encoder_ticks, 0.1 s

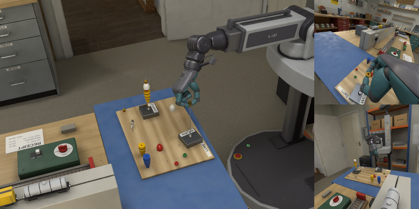R joints -9 99 36 24 -62 2, 641 198 177, -9 40 -91, 98 20 -1, 0, tips 18 36 104, 19 60 104, 7 33 77, -8 29 70, -18 31 62. Torso joints 655. Base. Camera 1094 1246 1126, -23 -74 -63, -93 35 -7
1944,3172,36,2316,1338,2070,0,18,36,104,19,60,104,7,33,77,-8,29,70,-18,31,62,655,0,0,2048

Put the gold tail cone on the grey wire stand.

1944,3165,35,2318,1345,2067,0,18,38,103,20,58,103,7,33,77,-9,29,68,-17,31,63,655,0,0,2048
